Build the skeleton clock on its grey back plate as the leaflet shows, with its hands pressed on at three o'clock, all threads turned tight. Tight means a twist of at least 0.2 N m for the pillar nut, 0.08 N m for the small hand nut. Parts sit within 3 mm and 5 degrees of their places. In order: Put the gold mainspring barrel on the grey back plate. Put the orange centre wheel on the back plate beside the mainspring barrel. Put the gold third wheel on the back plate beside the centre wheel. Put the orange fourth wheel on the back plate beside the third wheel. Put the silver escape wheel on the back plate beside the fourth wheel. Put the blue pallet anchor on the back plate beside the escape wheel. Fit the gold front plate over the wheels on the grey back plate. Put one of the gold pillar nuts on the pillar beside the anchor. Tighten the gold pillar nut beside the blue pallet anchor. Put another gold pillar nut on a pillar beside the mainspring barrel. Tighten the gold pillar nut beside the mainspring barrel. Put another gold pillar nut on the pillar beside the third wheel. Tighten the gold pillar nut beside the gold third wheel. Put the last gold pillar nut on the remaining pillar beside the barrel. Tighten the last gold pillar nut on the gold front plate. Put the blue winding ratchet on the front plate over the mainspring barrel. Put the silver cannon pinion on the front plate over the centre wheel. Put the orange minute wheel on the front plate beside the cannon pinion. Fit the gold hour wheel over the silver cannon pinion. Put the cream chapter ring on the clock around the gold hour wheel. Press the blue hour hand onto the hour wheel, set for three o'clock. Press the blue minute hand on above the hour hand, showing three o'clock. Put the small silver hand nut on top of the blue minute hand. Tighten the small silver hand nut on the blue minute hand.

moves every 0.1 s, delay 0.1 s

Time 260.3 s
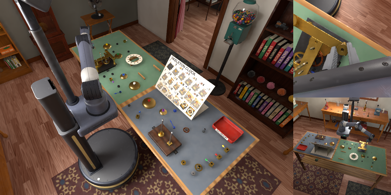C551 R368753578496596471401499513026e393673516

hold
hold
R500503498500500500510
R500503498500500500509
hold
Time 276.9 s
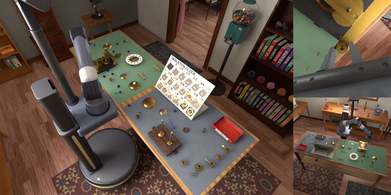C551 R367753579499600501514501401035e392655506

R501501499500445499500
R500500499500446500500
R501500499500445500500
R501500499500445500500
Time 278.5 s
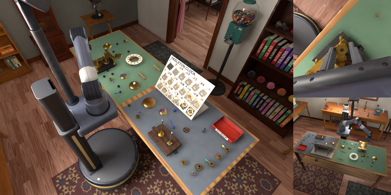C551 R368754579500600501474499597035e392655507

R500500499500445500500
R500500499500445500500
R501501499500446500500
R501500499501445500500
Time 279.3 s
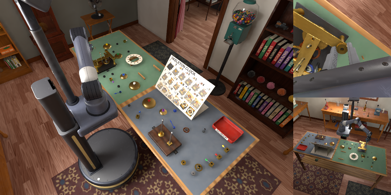C551 R368753579499600500401499512026e392656507

R500501499500556500500
R500501499500554500500
R500501499500555501500
R500501499500555501500
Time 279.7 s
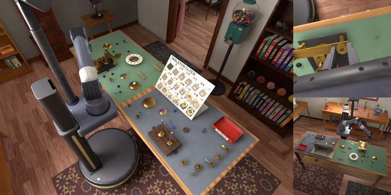C551 R368753579500600501441499581025e392656507

R500501499500555501500
R500501499500555501500
R499501499500555501500
R499500499500554501500
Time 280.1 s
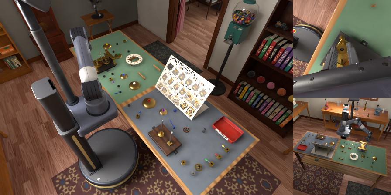C551 R368753579500600501518499598025e392656507

R499500499500555501500
R500500499500555501500
R500500499500555501500
R500500499500555501500
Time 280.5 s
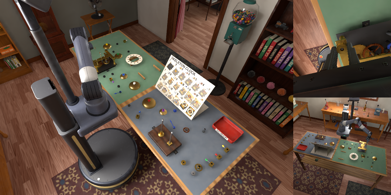C551 R368753578500600501584500554025e392655507

R500500500500555501500
R500500500500555501500
R500500500500555501500
R500500500501555501500
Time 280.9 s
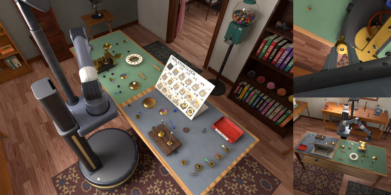C551 R368753578500600500597500476025e392656507

R500500499501555501500
R500500499501555501500
R500500499500554501500
R500500499500556501500
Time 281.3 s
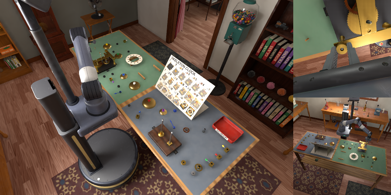C551 R368753578500600501550501413026e392655507

R500500500500557501500
R500500499500556500500
R501500499500551500500
R501500499500534500500
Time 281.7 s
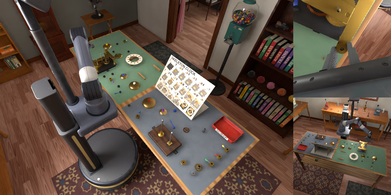C551 R367753579500600501472500404027e392656507

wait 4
R500501499
hold
hold
R501502499501519500500
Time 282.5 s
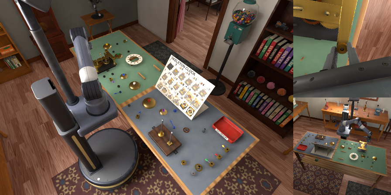C551 R368753579500600500453500412025e392656507

R501502499501535500500
R501501499500527500500
hold
R500501499500503500500
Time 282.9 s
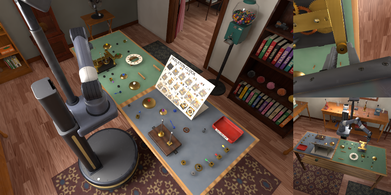C551 R368753579500600501427500431026e392655507

hold
hold
R500501499500500500510
R500501499500500500508
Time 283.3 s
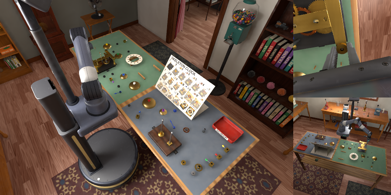C551 R368753579500600501426500432026e392656507

hold
hold
R501498499500500500491
R501489499
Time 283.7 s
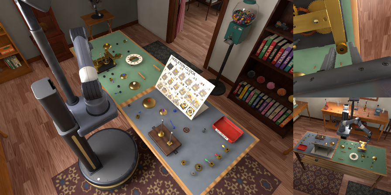C551 R368754579500600501426500432030e391656507

R503479497
R516475487501497501500
R531480476500494500500
R540491470500493500500
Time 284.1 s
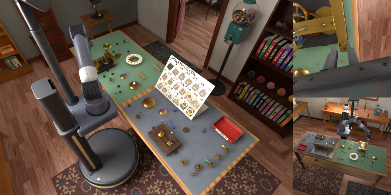C551 R372746575499600501429500430025e394650503

R542498468500492500500
R544501466499492500500
R544501466499492500500
R544501467500492500500
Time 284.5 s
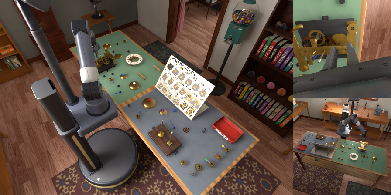C551 R391744561499600501437500422025e403637494

R544501467500492499500
R544502466500492499500
R544503466499492500500
R544504467499492500500
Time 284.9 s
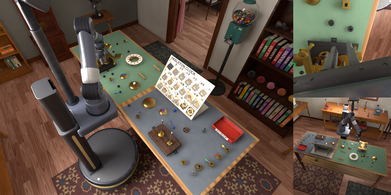C551 R409744547499600501447501415025e412629486

R544505467500492499500
R543505467500492499500
R543505467500492500500
R544505467500492500500
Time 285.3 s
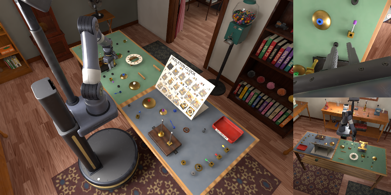C551 R428746533500600501458501409025e420625478

R543505467500492499500
R543505467499492499500
R543505467499492500500
R543506468500492500500
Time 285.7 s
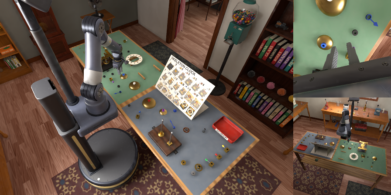C551 R447748519499600501469500405025e429622472

R544506467500492499500
R543505467500492499500
R543505467500492499500
R544505467499492500500
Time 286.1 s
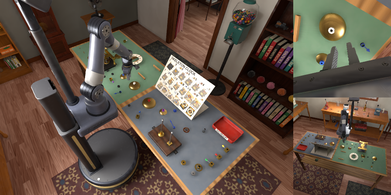C551 R466750505499600501480501402025e438622466

R544506467499491500500
R544506467500491499500
R544505468500492499500
R544505468499492499500
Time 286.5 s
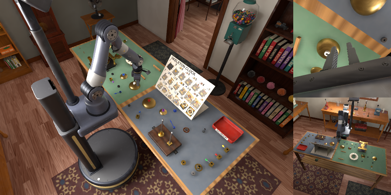C551 R484752491499600501493501400025e448623461

R544505468499492499500
R544505468500492500500
R544505467500492500500
R545505467500492499500
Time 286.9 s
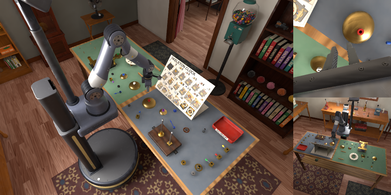C551 R503754477499600501505501400025e458626455

R543505468499492499500
R544506468499492499500
R544506467500492500500
R543505468500492500500
